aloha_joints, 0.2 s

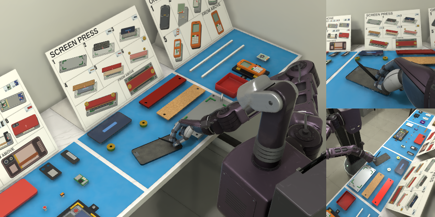R joints 93 55 -119 133 9 -39 138, 442 -43 37, 7 69 -72, 100 -5 5, 2, tips 13 32 104, 21 47 105, 4 46 104, -8 34 49, -17 32 45. Torso joints 547. Base. Camera -378 609 1105, 60 -45 -66, -59 -81 0
[1.618, 0.964, -2.082, 2.323, 0.159, -0.687, 2.416, 0.02, 0.013, 0.032, 0.104, 0.021, 0.047, 0.105, 0.004, 0.046, 0.104, -0.008, 0.034, 0.049, -0.017, 0.032, 0.045, 0.547, 0.000, 0.000, 0.000]

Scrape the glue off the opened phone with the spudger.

[1.668, 0.954, -2.121, 2.286, 0.169, -0.556, 2.373, 0.00, 0.015, 0.055, 0.094, 0.018, 0.035, 0.100, 0.004, 0.036, 0.099, -0.008, 0.034, 0.048, -0.017, 0.032, 0.045, 0.547, 0.000, 0.000, 0.000]
